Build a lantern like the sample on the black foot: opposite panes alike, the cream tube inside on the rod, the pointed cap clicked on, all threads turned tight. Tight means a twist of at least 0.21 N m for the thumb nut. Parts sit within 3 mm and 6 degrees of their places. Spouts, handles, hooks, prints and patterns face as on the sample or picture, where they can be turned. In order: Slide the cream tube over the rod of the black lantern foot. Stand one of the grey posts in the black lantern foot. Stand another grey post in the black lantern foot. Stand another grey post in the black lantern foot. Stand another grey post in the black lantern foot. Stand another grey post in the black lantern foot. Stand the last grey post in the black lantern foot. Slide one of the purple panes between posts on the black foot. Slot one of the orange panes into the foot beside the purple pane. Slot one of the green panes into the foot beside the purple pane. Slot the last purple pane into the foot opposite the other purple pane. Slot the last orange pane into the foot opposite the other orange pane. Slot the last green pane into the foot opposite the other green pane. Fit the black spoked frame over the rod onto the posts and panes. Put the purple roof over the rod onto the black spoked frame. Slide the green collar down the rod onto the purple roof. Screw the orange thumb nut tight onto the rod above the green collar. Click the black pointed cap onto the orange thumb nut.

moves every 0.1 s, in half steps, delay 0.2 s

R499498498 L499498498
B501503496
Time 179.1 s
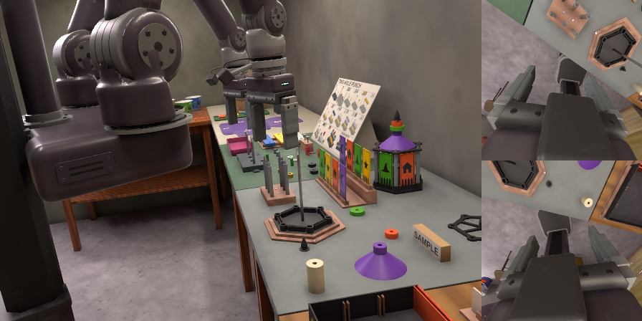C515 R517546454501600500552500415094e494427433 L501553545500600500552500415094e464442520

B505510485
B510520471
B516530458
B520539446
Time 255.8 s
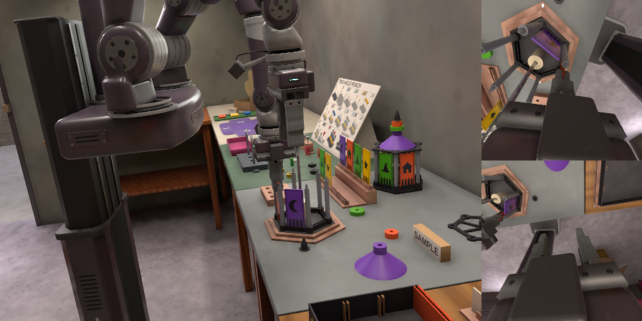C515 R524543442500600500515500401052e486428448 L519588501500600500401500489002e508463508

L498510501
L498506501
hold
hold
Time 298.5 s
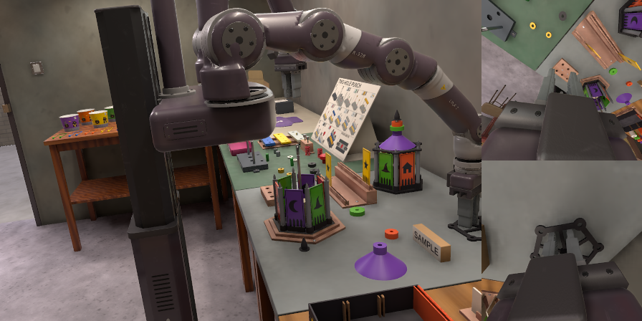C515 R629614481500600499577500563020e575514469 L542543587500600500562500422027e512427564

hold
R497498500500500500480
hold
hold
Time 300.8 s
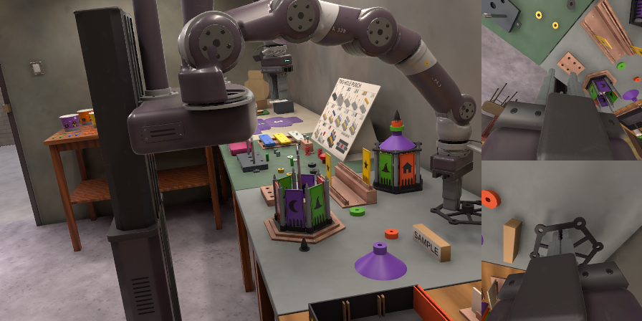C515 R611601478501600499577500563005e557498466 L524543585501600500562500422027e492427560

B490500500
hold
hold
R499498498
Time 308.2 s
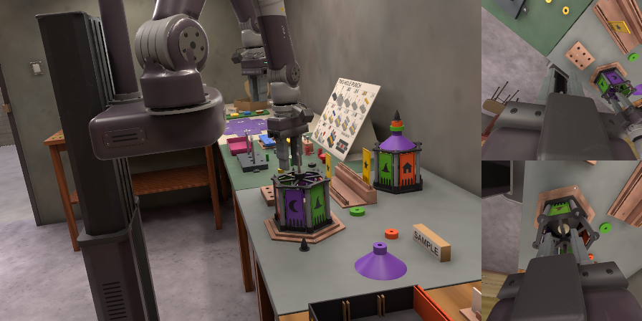C515 R532575504500600500582500558046e516453486 L515543584500600500562500422027e486427560

R551510402500510500500
R549514404499508498500
R549518406497508500500
R549524406497510500500
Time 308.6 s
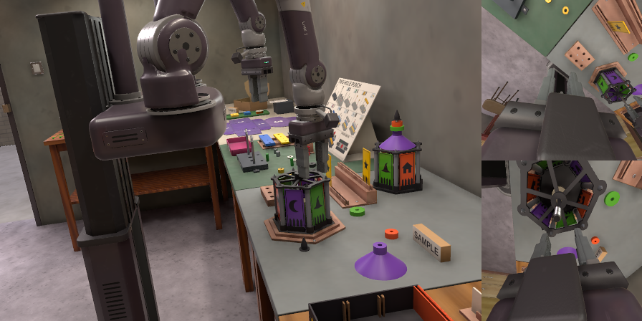C515 R543577485499600501585500552046e526454473 L516543583500600500562500422027e486427560

R550530408499510498500
R549534406499508498500
R548538409499508498500
R544538413499508498500
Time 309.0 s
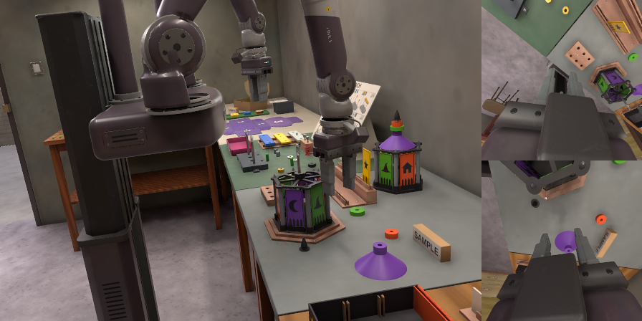C515 R554582465499600501589500546046e535460459 L516543583500600500562500422027e486427560

R538534422499508498500
R534528436499506498500
R519516462499504498500
R505506486
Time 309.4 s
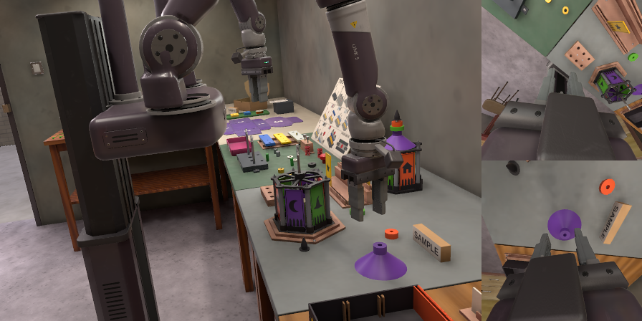C515 R563590448499600501591500541046e541468447 L516543583500600500562500422027e486427560

R500500497
hold
hold
hold
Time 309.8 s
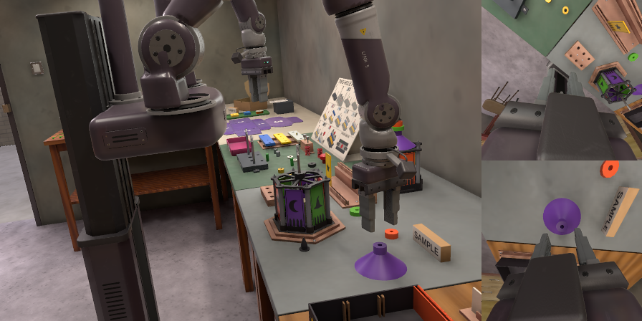C515 R565591445500600500592500540046e541469446 L516543583500600500562500422027e486427560

hold
R498500501
hold
hold
hold
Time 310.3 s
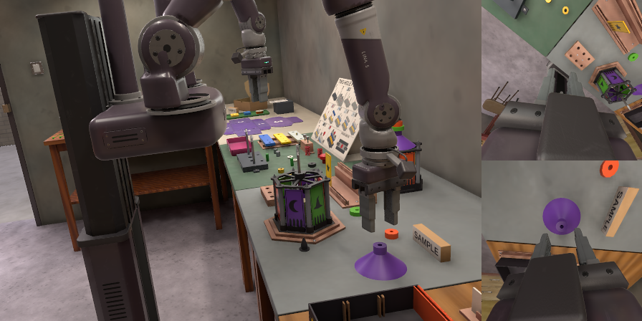C515 R565592445500600500592500540046e541469446 L516543583500600500562500422027e486427560

R499524498
R499552498
R497564500
R497558500499500498500
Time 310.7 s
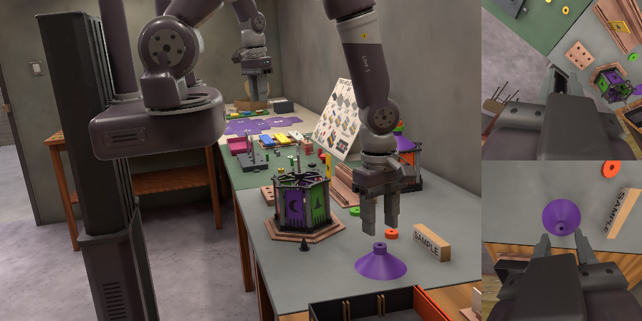C515 R565597445500600500592500540046e543474446 L516543583500600500562500422027e486427560

R497534500
hold
hold
hold
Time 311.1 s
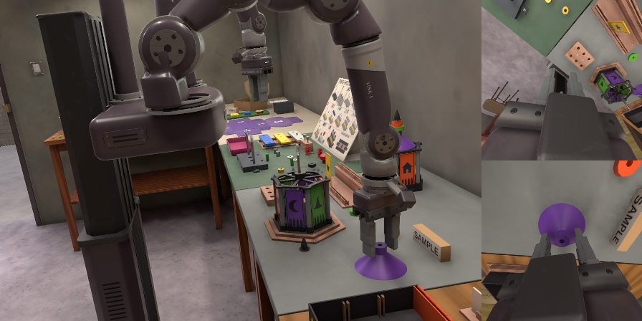C515 R565605445500600500592500540046e545482446 L516543583500600500562500422027e486427560

R499498498500500500471
hold
hold
hold
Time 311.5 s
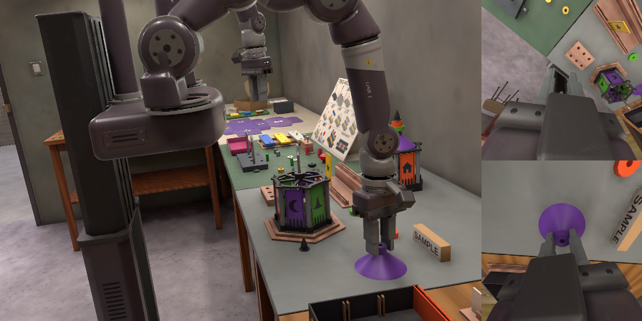C515 R565605445500600500592500540024e545482446 L516543583500600500562500422027e486427560

hold
R498498501500500500493
R498498501500500500504
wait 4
R495470506500502500500
R489440516500504500500
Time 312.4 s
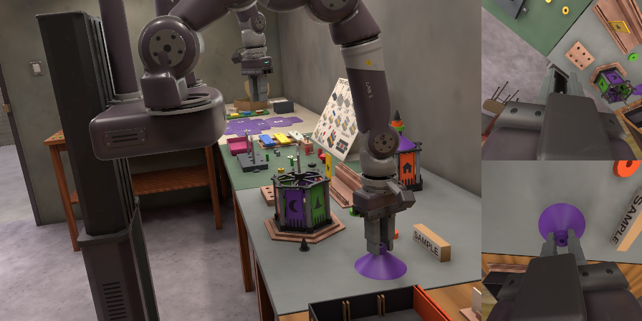C515 R565605445500600500592500540024e545481446 L516543583500600500562500422027e486427560

R477420536500508500500
R468414553500512500500
R465412563500512500500
R463410564501514502500
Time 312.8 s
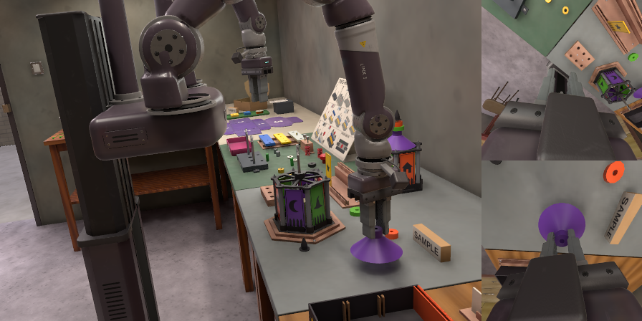C515 R562592450501600500593499536024e539467452 L516543583500600500562500422027e486427560

R463410564501514502500
R463412564501514502500
R463412564501514502500
R462412562502514503500
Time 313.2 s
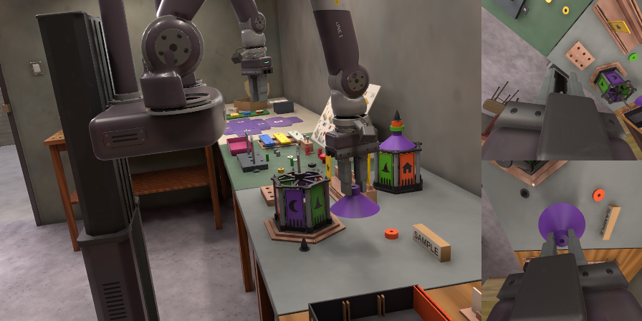C515 R555574464502600499596499526024e528450460 L516543583500600500562500422027e486427560

R461412563502514503500
R462412565501514502500
R460424572500514503500
R453438580500514503500
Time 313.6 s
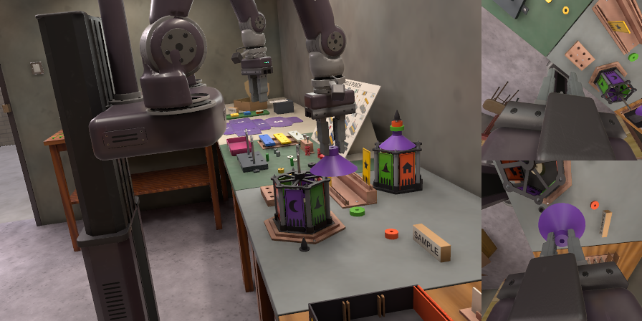C515 R547555478501600500599499516024e513436465 L516543583500600500562500422027e486427560

R449468588501514502500
R450500589501514502500
R463532567
R477552538503504500500
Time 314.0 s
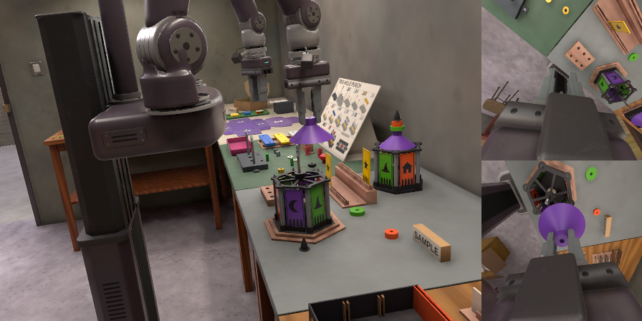C515 R538545495501600499600499506024e504433472 L516543583500600500562500422027e486427560

R489556516
R496550501
R498530497
R498510497
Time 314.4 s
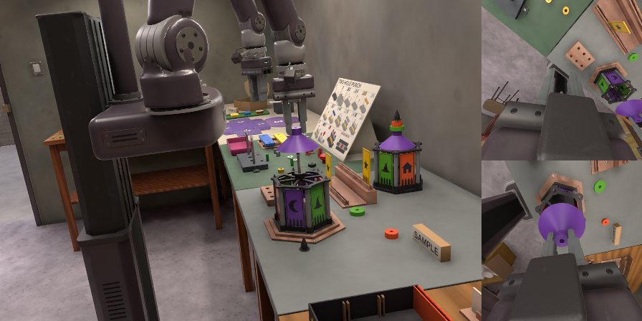C515 R534556503501600499600499502024e508439480 L516543584500600500562500422027e486427560

hold
hold
hold
hold
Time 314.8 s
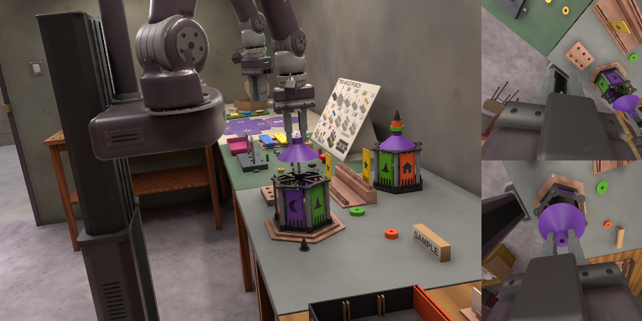C515 R534558503501600500600499503024e508440480 L516543583500600500562500422027e486427560

R500498497
hold
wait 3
R498502497
R498506497501500502500
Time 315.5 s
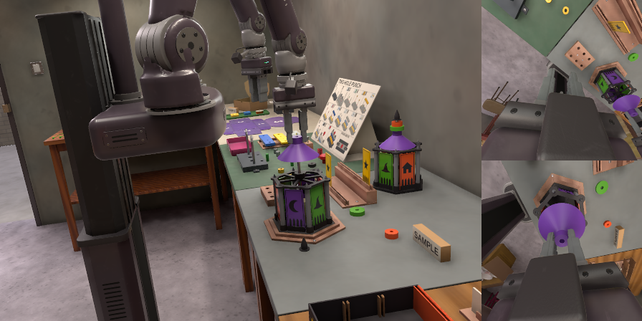C515 R534558503501600500600499503024e509440480 L516543583500600500562500422027e486427560

R498508497
R499510498
R499510498
R499508498
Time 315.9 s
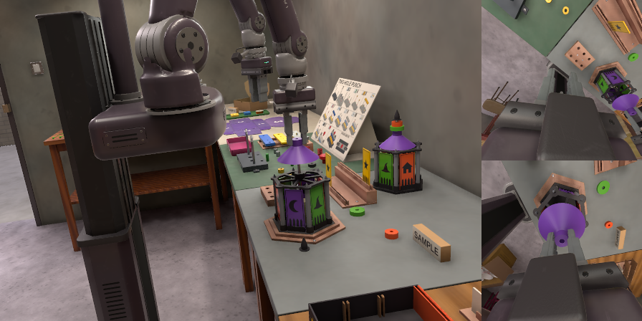C515 R534560503500600500600500502024e510442481 L516543583500600500562500422027e486427560

hold
hold
hold
R498520497
R498540497
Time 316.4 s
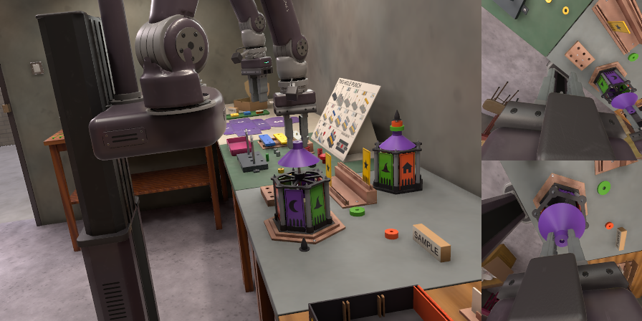C515 R534561503500600500600500503024e510443481 L516543583500600500562500422027e486427560

R499546498
R499538498
R499526498
R498516497
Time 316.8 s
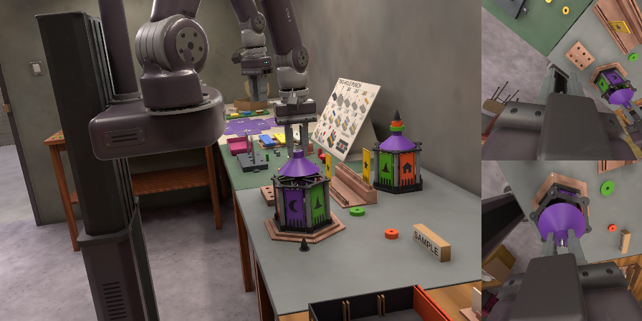C515 R534570503500600500600500503024e514449485 L516543583500600500562500422027e486427560

hold
hold
hold
R499498498500500500520
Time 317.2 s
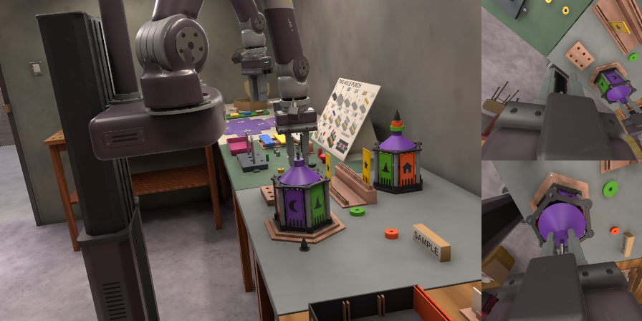C515 R534573503500600500600500503024e515451486 L516543583500600500562500422027e486427560

hold
hold
R498500497
R498494497
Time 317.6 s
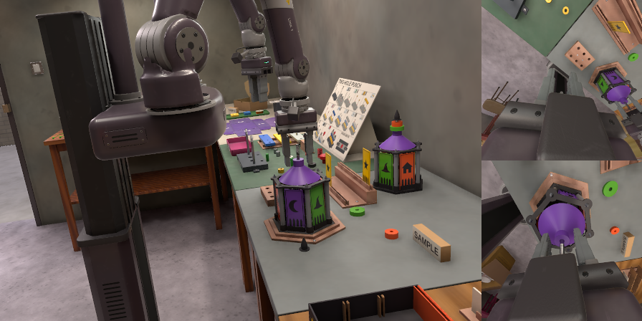C515 R534573503500600500600500503044e515451486 L516543583500600500562500422027e486427560

R498472497
R500448500500502500516
R508446514
R519460528500504500500
R535500541500506500500
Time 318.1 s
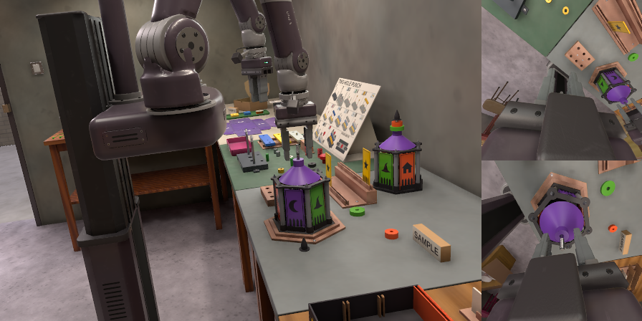C515 R534565503500600500600500502058e512445483 L516543583500600500562500422027e486427560

R552538548500508500500
R567556534500510500500
R579556514502510499500
R584554501502508499500
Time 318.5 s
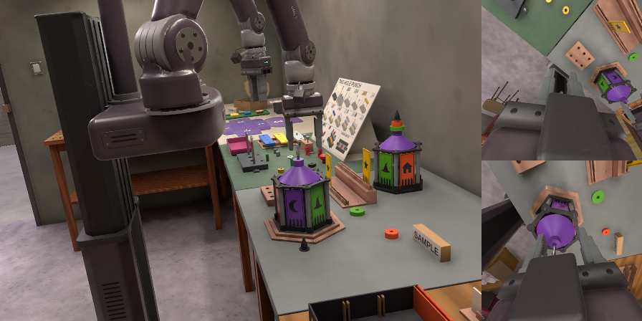C515 R543568512500600500600500497060e518453488 L516543583501600500562500422027e486427560

R586552494500508497500
R583552493500510497500
R576560494500510497500
R555574495
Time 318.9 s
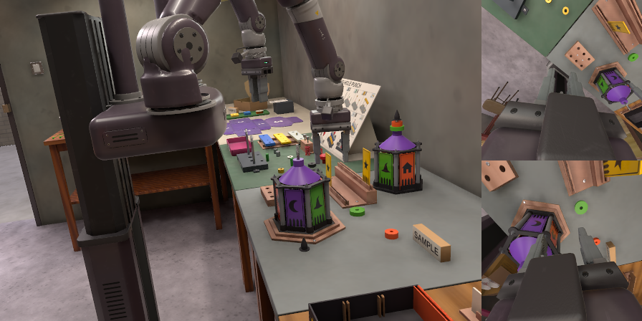C515 R561579513500600499600500490060e530468489 L516543583500600500562500422027e486427560

R532586495
R513582497
R503566498
R498538497
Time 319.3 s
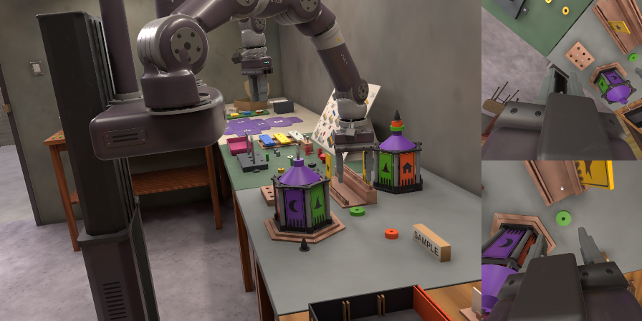C515 R572595512500600499599500487060e536485490 L516543584500600500562500422027e486427560

R498514497502502499500
hold
hold
R499520498
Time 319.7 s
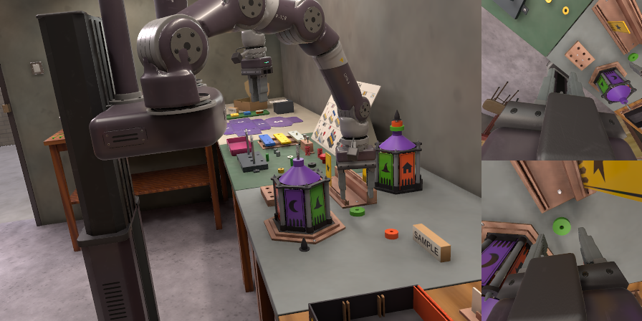C515 R572602512500600499599500486060e537490490 L516543583500600500562500422027e486427560

R499542498
R498552497
R499546498502498499500
R499528498
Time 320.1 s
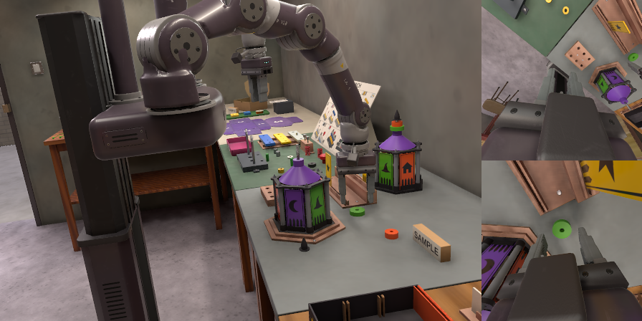C515 R572608512500600499599500486060e537497490 L516543583500600500562500422027e486427560

hold
hold
hold
hold
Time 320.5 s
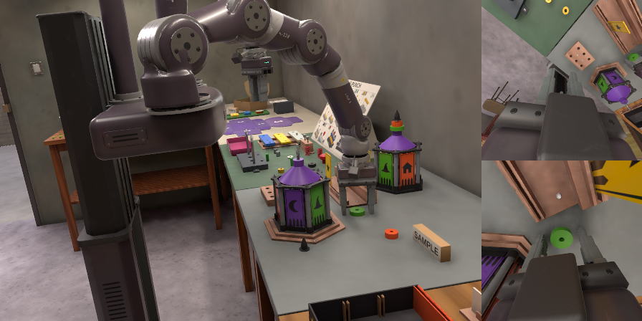C515 R572614513501600500599499487060e537500490 L516543583500600500562500422027e486427560

R499500498500500500473
hold
hold
hold
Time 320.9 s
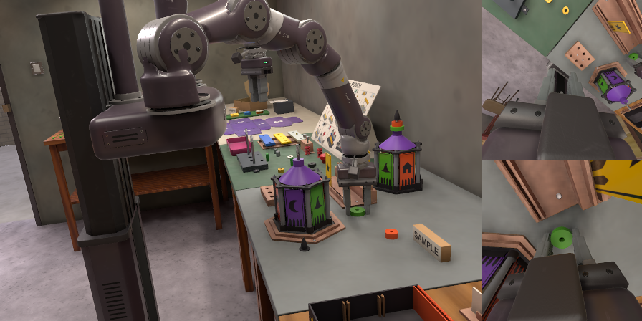C515 R572614513501600500599499487038e537501490 L516543583500600500562500422027e486427560

hold
R496498498500500500495
hold
R499498498
hold
R499494498
R498470497
R495442496500502500500
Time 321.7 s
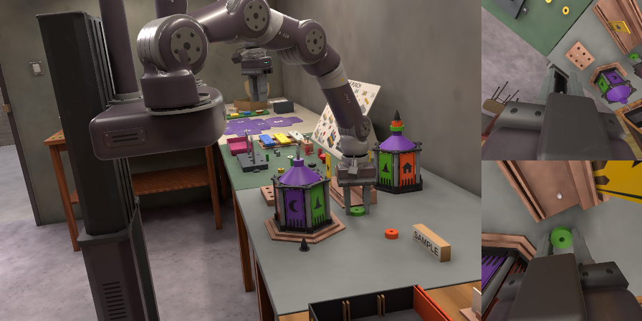C515 R572614513500600500599500487038e537500490 L516543583500600500562500422027e486427560

R488416497500506500500
R481400495500508500500
R478394492498508501500
R478396492500508503500
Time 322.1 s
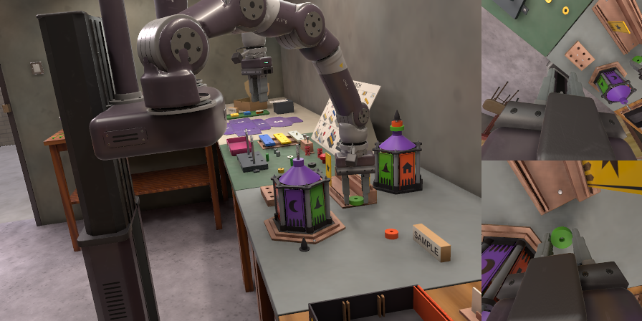C515 R570600512501600500599499484038e535483489 L516543583500600500562500422027e486427560

R479394493500508503500
R475394491498508501500
R466398489498508501500
R452406487498508501500
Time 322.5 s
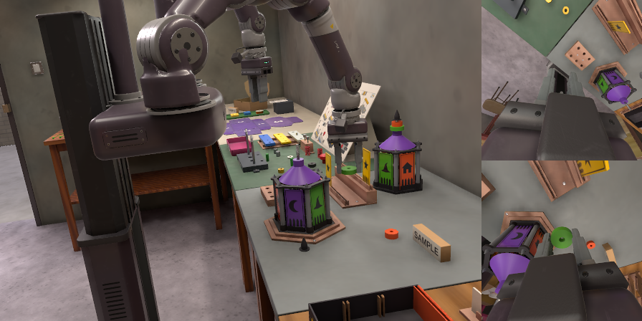C515 R566578511501600500598499479038e529463486 L516543583500600500562500422027e486427560

R432424482498508501500
R416440477500508503500
R406462474500508503500
R402478472500508503500
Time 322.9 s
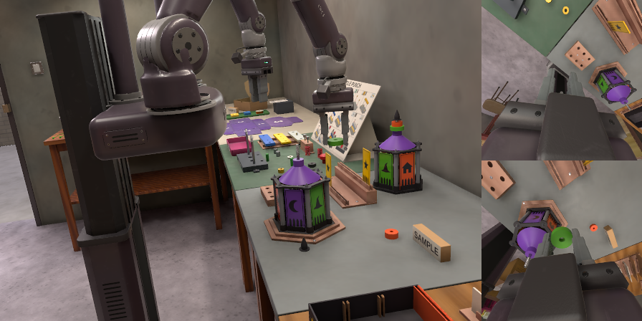C515 R554561508502600500596498473038e518447482 L516543583500600500562500422027e486427560

R416494477498506501500
R438506482500504500500
R466508489
hold
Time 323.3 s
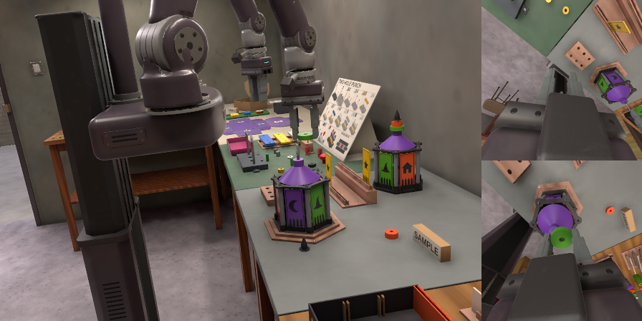C515 R536557503501600500595499468038e508440479 L516543583500600500562500422027e486427560

hold
R499498498
hold
R499500498
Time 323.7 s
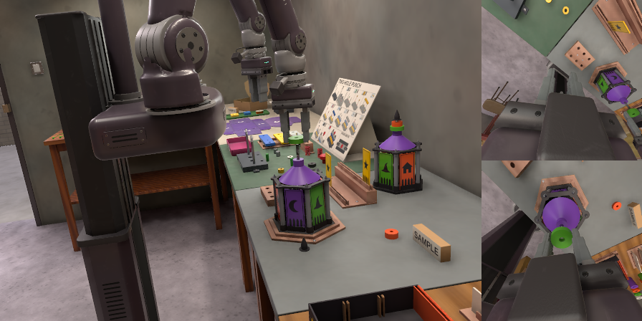C515 R534558502501600500595499468038e508440479 L516543583500600500562500422027e486427560

R499504498
R499508498
R499510498
R498510497
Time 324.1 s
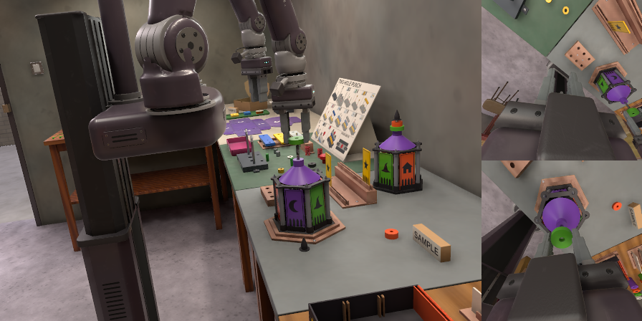C515 R534559503501600500595499468038e509441480 L516543583500600500562500422027e486427560

R498510497
R499510498
R499510498
R499510498
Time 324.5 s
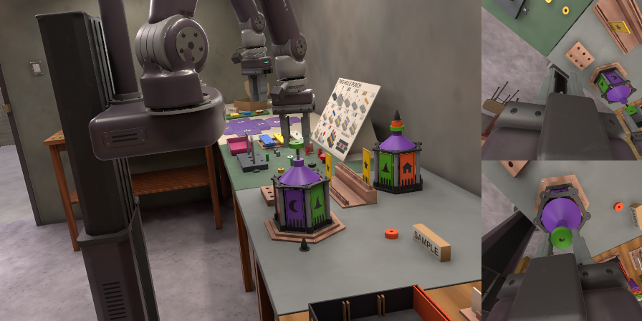C515 R534562503501600500595499468038e510443481 L516543583500600500562500422027e486427560

R499510498
R498510497
R498510497
R499510498
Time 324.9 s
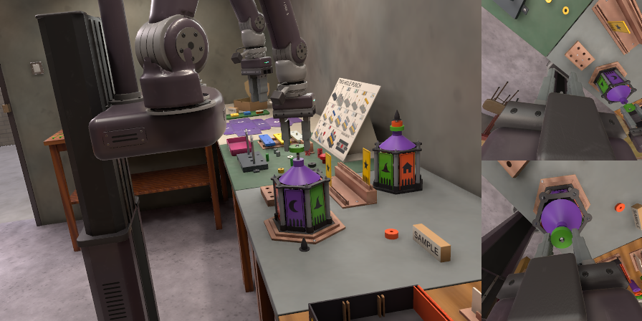C515 R534564503501600500595499468038e511444482 L516543583500600500562500422027e486427560

R499510498
R498510497
R498510497
R499510498
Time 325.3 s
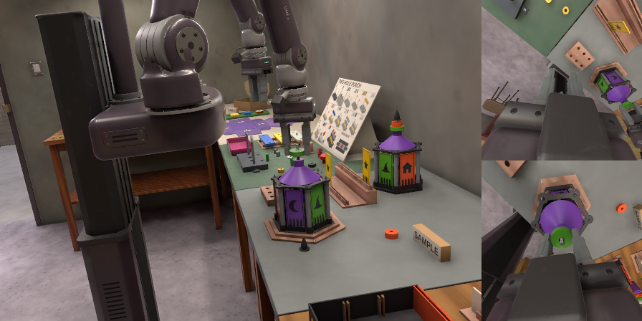C515 R534567503501600500595499468038e512446483 L516543583500600500562500422027e486427560

R499510498
R499508498
R499504498
hold
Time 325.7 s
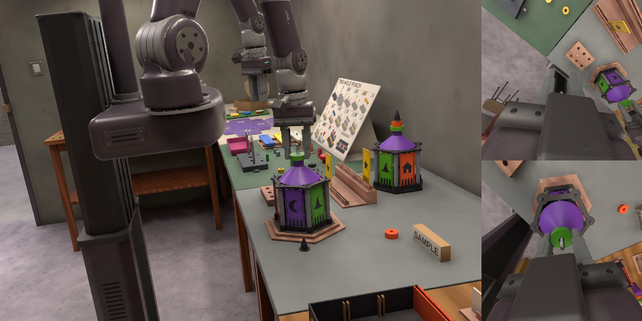C515 R534569503501600500595499468038e513448484 L516543583500600500562500422027e486427560

hold
R498500497500500500519
hold
hold
hold
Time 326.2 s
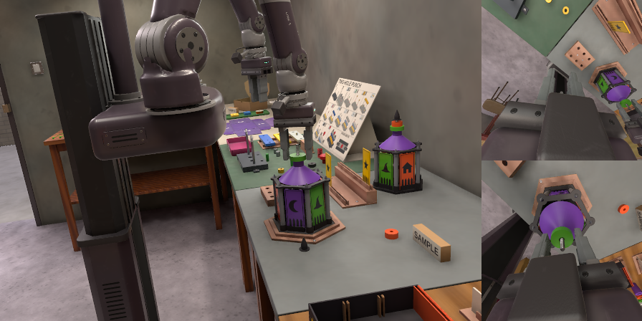C515 R534569503501600500595499468057e513448484 L516543583500600500562500422027e486427560

R499482498
R499454498
R507444482500490500493
R522458453500474503500
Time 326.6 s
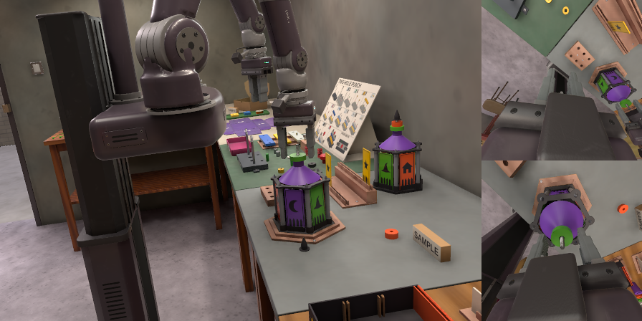C515 R534565503501600500595499468057e511445482 L516543584500600500562500422027e486427560

R540486431500456503500
R555518427500446500500
R563544438499442498500
R568564457499444498500
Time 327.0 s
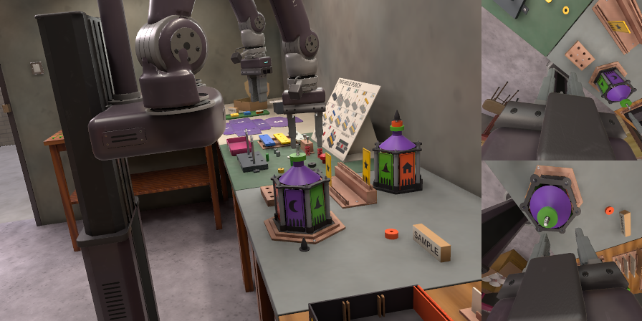C515 R542562491500600500600500496050e515443474 L516543583501600500562500422027e486427560

R572574469499444498500
R572576475499446498500
R572576475500446497500
R572578475500444497500
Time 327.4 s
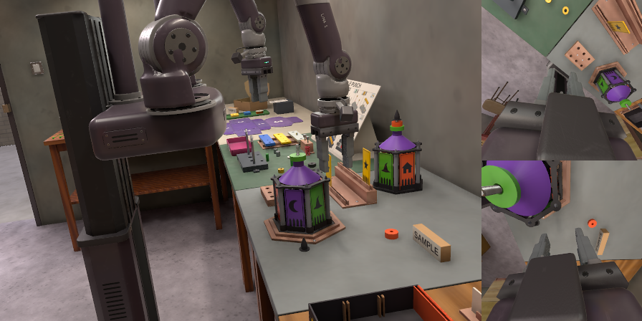C515 R557576484499600500593501536050e530456472 L516543583500600500562500422027e486427560

R570576473500444497500
R570576476500446497500
R566574477500450497500
R558562480500456497500
